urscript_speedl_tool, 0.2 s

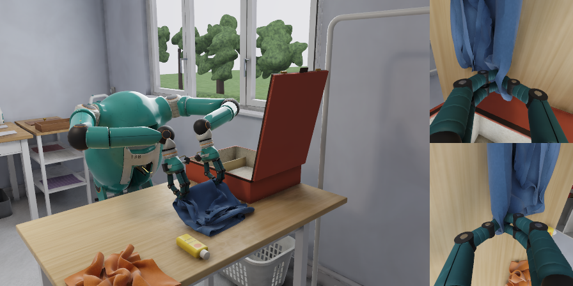R -137 523 1262, 23 95 -20, 72 -31 -63, 0, tips 0 -8 144, 12 9 146, -12 9 146. L 0 523 1405, 24 95 -21, -70 32 63, 0, tips 0 6 143, 12 -10 145, -12 -9 145. Base. Camera 624, 0 25 97, 100 1 0

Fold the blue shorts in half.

speedl(in_tool([-0.022, 0.076, -0.075, -0.19, -0.05, 0.03]), a=5) # right
rq_move(255) # right
set_thumb([0.000, 0.000, 0.000]) # right
set_index([0.000, 0.000, 0.000]) # right
set_middle([0.000, 0.000, 0.000]) # right
speedl(in_tool([0.025, -0.087, -0.077, 0.19, 0.00, 0.04]), a=5) # left
rq_move(255) # left
set_thumb([0.000, 0.000, 0.000]) # left
set_index([0.000, 0.000, 0.000]) # left
set_middle([0.000, 0.000, 0.000]) # left
set_base([0.000, 0.000, 0.00])
